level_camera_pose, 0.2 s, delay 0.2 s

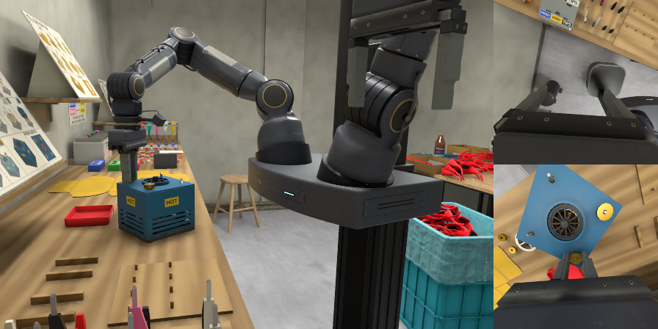R -293 196 914, 0 100 0, -17 0 -99, 23. L 171 -6 435, 0 100 0, -47 0 88, 110. Base. Camera 337, 0 17 99, 100 -2 0
R427549479500600500483500401023 L543499359500600500453500588110 B500500500

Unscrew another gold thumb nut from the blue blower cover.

R427549479501600500483500401038 L543498359500600500453500588110
